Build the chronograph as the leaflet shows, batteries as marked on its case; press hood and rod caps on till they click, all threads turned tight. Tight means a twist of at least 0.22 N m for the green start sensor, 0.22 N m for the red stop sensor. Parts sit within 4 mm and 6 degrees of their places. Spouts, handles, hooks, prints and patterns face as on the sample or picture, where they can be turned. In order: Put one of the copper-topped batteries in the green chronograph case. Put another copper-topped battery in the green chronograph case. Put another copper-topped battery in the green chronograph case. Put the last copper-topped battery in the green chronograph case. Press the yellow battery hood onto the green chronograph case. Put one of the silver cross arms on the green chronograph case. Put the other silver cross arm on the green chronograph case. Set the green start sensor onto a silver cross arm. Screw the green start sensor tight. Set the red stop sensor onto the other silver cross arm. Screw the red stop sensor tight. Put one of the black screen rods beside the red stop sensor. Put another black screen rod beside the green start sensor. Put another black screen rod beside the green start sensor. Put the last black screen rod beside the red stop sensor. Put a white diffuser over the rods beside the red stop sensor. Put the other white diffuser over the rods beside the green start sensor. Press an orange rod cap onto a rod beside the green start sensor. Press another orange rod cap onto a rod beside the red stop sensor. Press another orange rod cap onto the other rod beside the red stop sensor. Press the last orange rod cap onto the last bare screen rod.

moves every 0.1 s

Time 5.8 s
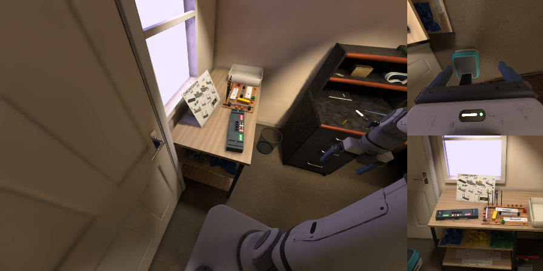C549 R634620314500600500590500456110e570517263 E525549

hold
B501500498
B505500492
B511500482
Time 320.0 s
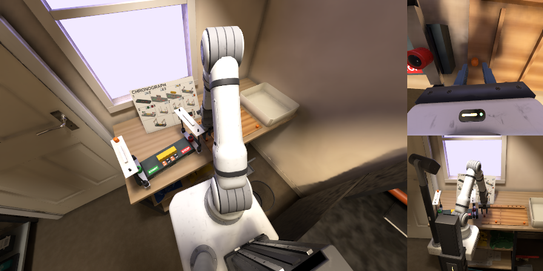C553 R506680381500600501577500564033e511536344 E477554

hold
hold
hold
R500505500
R500511500
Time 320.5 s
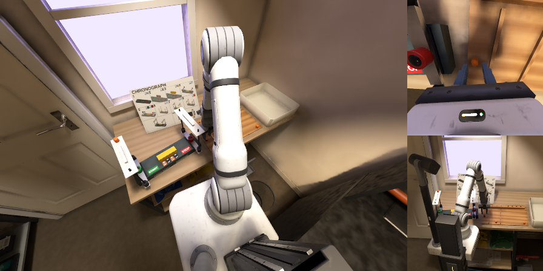C553 R506681381500600501577500564033e511537345 E477554

R499515500
R499515500
R500513500500501499500
R500510500
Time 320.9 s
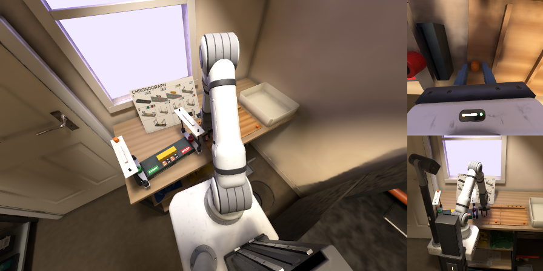C553 R506687381500600500578499563033e510541349 E477554

R500505500500500500500
hold
hold
R500500500500500500467
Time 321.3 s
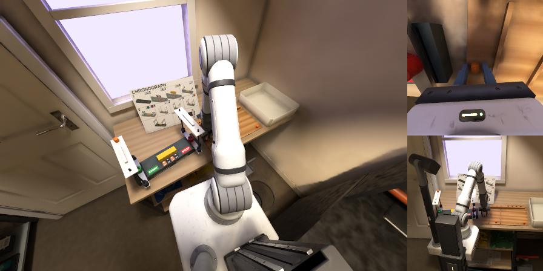C553 R506689381500600500578500563033e510542350 E477554

hold
hold
hold
hold
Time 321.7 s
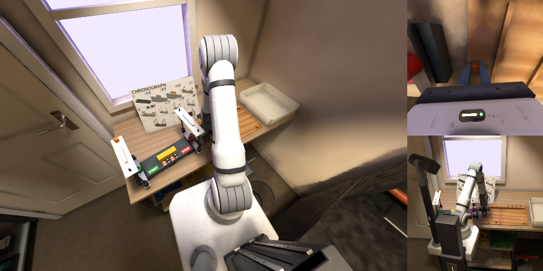C553 R506689381500600500578500563019e510542350 E477554

hold
R500498500
R500491500
R500482501
R498470507
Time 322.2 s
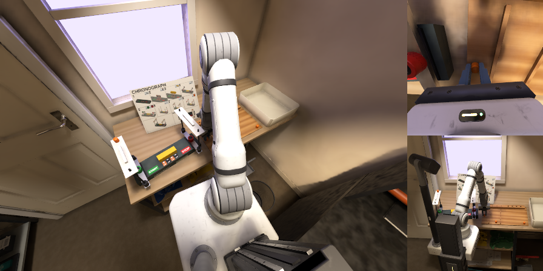C553 R506685381500600500578499563018e510540347 E477554

R495461515
R490458525
R485460532499501500500
R480459529
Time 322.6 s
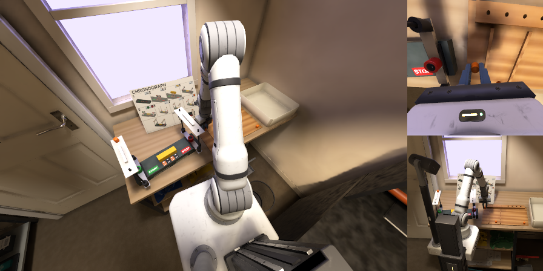C553 R503670389500600500578499563018e510533339 E477554

R476456521500501500500
R473453513
R471453509500501501500
R471454508500501501500
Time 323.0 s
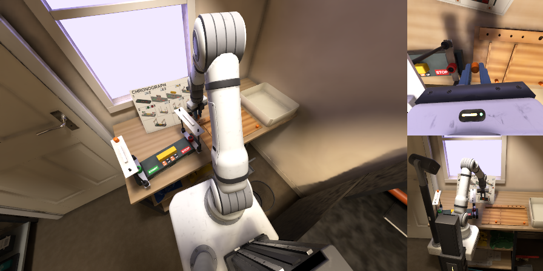C553 R491648398500600500579500562018e507527331 E477554

R471454507500501500500
R470454502500501500500
R469455497
R470459488500501500500
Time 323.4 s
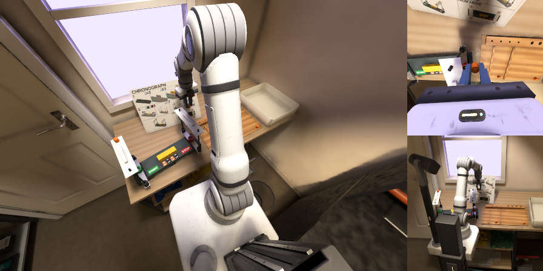C553 R478628399500600500580500560018e505523323 E477554

R472466482
R478478482500501501500
R485490486499501501500
R492501492
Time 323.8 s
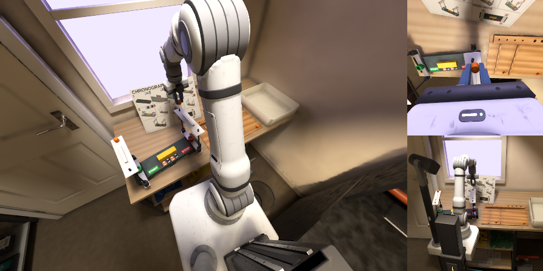C553 R469618393500600500580500559018e503520316 E477554

R496508497
R499508499
R500505500
hold
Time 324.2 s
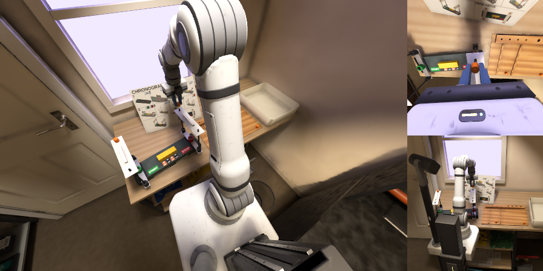C553 R467620391500600499581501559018e503520316 E477554

hold
hold
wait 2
R501506500
R502512500
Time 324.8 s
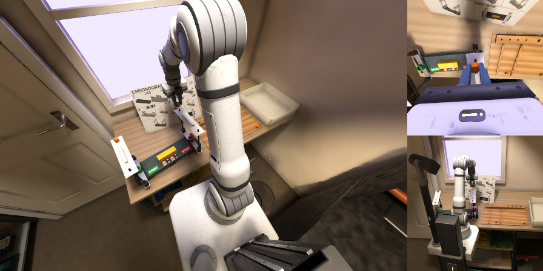C553 R467622392500600500581501559018e502521317 E477554

R501515500
R501515500
R500515499
R500515499
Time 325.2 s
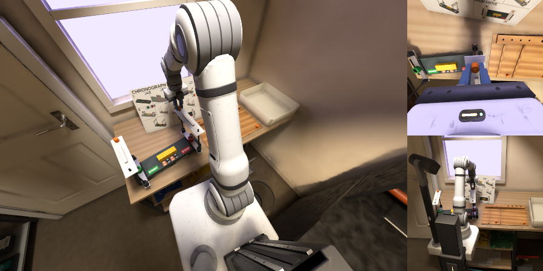C553 R468628392500600499581501559018e501522319 E477554

R501514499
R501513498
R501514499
R500512500
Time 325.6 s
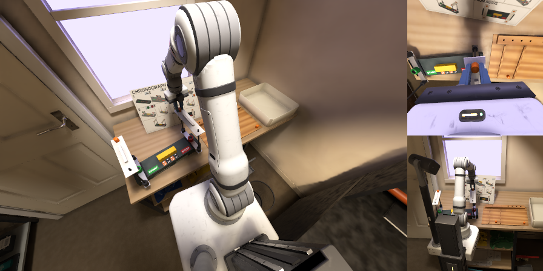C553 R467630392499600501581500559018e501522321 E477554

R500508500
R500503500
R500499500
R500495500
